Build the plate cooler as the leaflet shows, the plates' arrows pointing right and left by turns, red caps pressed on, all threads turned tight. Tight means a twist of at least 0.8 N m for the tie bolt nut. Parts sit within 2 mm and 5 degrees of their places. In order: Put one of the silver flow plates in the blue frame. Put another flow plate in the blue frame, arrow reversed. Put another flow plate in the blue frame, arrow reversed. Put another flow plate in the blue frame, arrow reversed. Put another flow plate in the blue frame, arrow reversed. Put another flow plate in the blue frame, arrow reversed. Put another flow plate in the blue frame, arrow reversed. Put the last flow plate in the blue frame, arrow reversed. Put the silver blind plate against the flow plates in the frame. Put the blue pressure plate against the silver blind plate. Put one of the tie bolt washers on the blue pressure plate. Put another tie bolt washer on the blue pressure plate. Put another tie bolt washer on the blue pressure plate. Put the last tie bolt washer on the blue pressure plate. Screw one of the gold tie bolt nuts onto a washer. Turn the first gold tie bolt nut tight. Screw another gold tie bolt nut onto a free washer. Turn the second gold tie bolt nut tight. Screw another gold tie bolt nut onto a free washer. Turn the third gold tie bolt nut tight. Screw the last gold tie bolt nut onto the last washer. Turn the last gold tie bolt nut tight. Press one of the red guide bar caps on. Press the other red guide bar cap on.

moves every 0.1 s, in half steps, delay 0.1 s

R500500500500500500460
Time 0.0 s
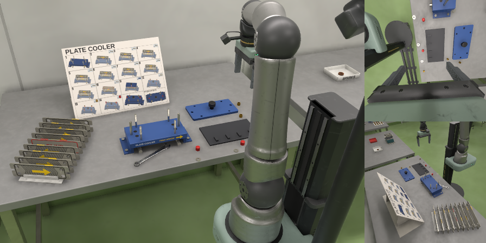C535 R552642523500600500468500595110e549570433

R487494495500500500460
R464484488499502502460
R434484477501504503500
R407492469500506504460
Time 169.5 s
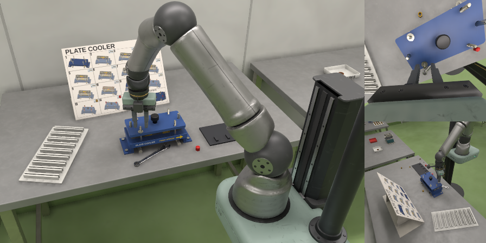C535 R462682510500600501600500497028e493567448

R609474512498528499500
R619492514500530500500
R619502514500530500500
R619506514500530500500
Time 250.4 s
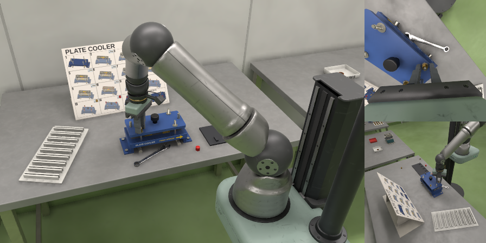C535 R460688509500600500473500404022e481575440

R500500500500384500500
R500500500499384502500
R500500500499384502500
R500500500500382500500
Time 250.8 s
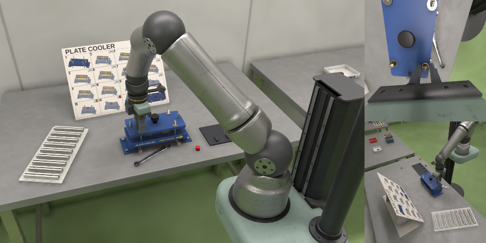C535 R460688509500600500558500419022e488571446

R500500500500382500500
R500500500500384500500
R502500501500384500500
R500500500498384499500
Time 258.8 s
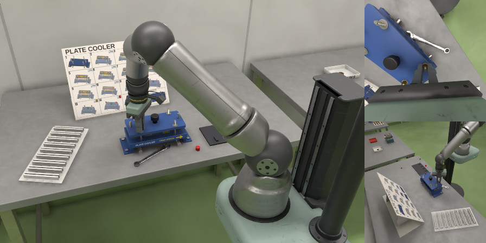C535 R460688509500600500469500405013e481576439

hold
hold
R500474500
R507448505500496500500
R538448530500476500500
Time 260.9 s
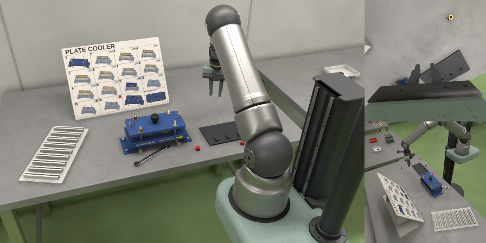C535 R535685570500600499598500482027e527582491

R590532573502442501500
R585540569501444498500
R575546561501450498500
R552546543502464501500
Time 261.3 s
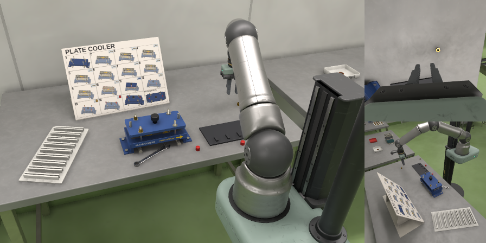C535 R555692585500600500596500527027e543598503

R531540525502480501500
R513524511502490501500
hold
hold
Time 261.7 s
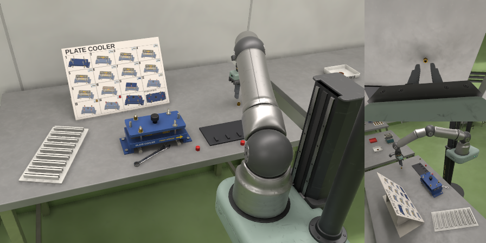C535 R564700592500600500589500545027e550610508

hold
hold
R499516504500512500500
R498534506498522499500
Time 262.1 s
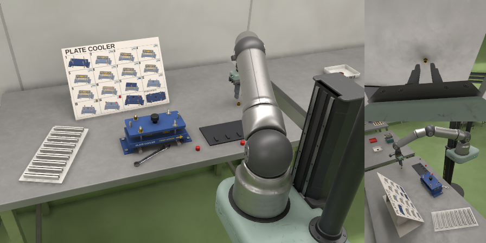C535 R563701592500600500590500544027e550610508

R499542504498518499500
R499534502501510498500
R502526501
R500520500
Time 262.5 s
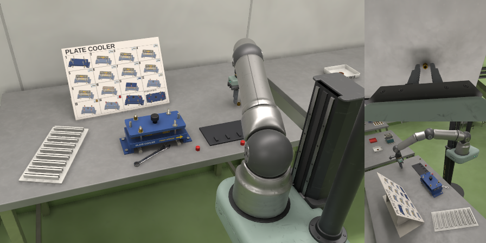C535 R563709593500600500594500533027e550616510

R500510500
hold
hold
R500500500500500500474
hold
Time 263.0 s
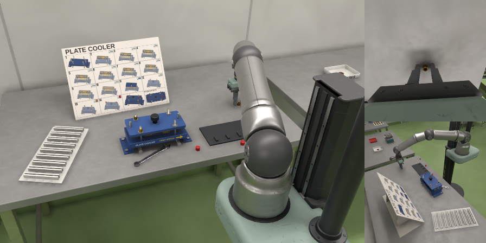C535 R563711593500600500594500533027e550618510

hold
hold
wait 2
R497478497500494500500
R488454491500484500500
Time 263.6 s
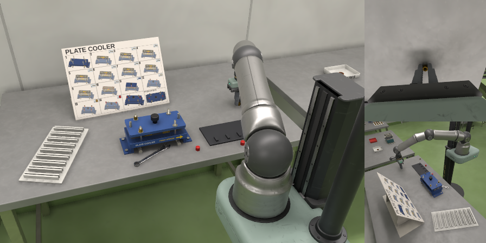C535 R563711593500600500594500533012e550618510

R463440475500454500500
R439442459500424500500
R425446450500408500500
R423452445497402501500
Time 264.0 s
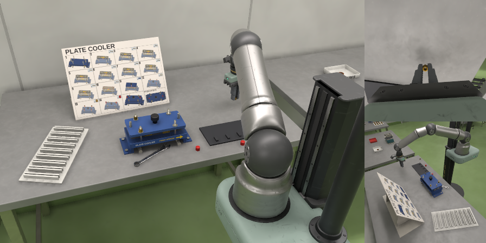C535 R556699587500600501578499563012e546603506

R423458445498398499500
R420460446500398500500
R418464445498398499500
R421466444498398499500
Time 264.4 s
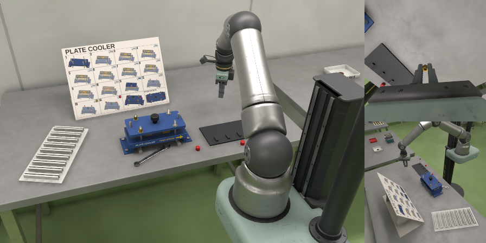C535 R538689575500600501512499599012e542586497

R421470444499400502500
R420470446499400502500
R422472446498398499500
R420476446498398499500
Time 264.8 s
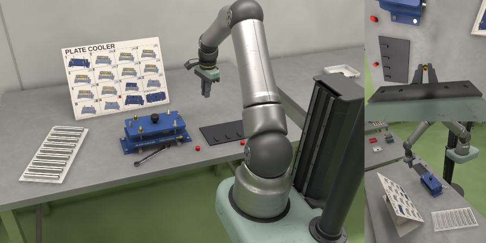C535 R520682563500600501438500579012e540575489

R421478444499398502500
R420480446499400502500
R422484446500400500500
R422490446500400500500
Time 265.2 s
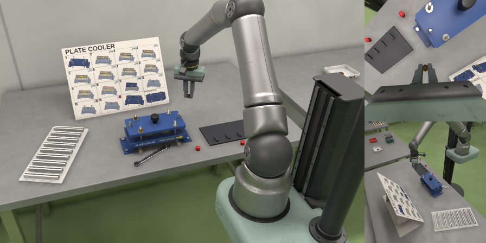C535 R502677551500600500401500512012e539570484

R429500449498410499500e499502502
R441512458498426499500e514516518
R466526476499456502500e522526528
R488532493499484502500e520526527
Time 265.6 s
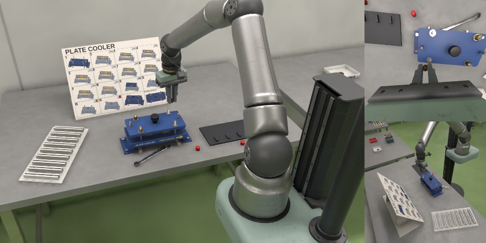C535 R487677540501600500416501446012e539570484

R498522499
R500508500500500500500
hold
hold
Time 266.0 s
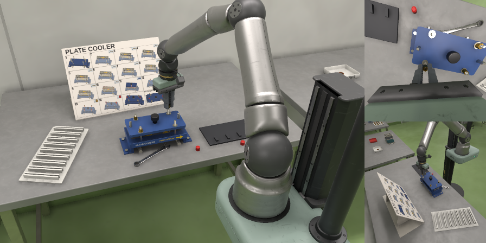C535 R485682539500600500420500440012e541574488

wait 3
R500502500
R499506502
R499510502
R500512500
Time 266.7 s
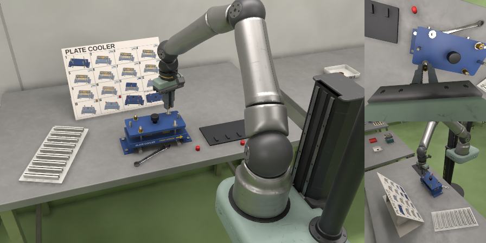C535 R485682539500600500420500440012e541574488

R501512498
R500512500
R500512500
R500510500
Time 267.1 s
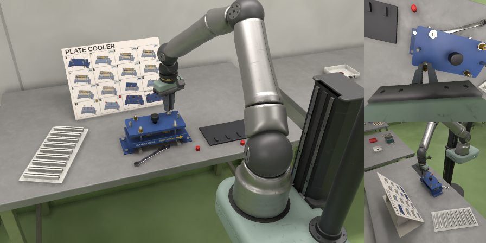C535 R485685539500600500420500440012e540575489

R500510500
R500512500
R500510500
hold
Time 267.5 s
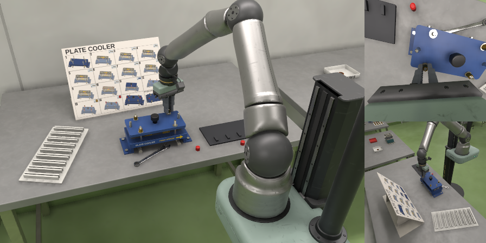C535 R485687539500600500420500440012e540576490

hold
R500504500500550500500
R500504500500600500500
R500504500500616500500
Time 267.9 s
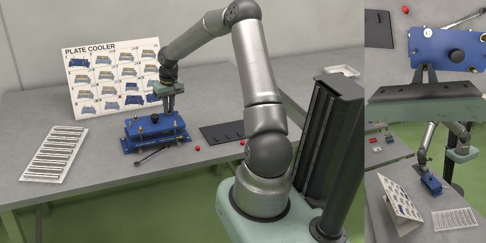C535 R485687539500600500407500463012e539576489

R500504500500618500500
R500504500501618498500
R500504500501618498500
R500504500500618500500
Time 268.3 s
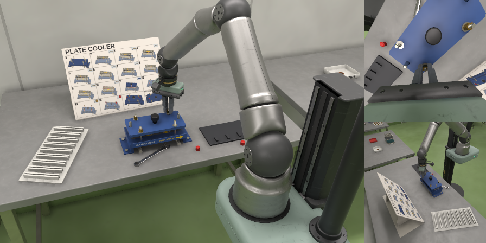C535 R485687539500600500413500549012e531573485

R500504500500620500500
R500504500498618499500
R500504500498618499500
R500504500500618500500
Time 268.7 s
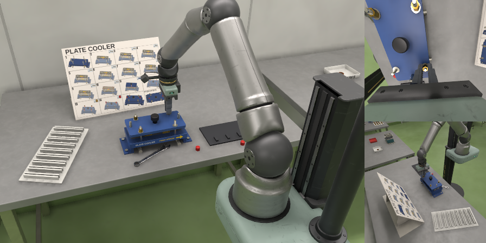C535 R485687539500600500484500599012e522571481

R500504500500618500500e469502486
R500504500500620500500
R500504500500618500500
R500504500500618500500
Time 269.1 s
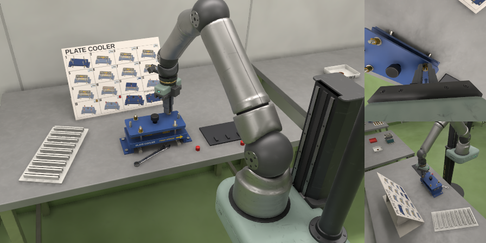C535 R485688540500600500567500574012e515571477

R500504500500620500500
R500502500500618500500
R500502500500618500500
R500502500500618500500
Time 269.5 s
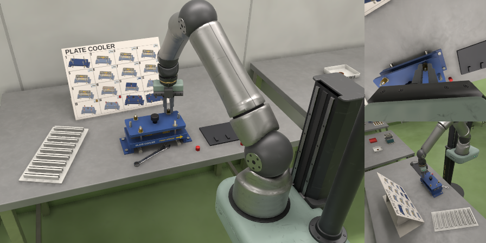C535 R485688540500600500600500494012e507572473

R500502500500618500500
R500502500500618500500
R500502500500618500500
R500502500500618500500
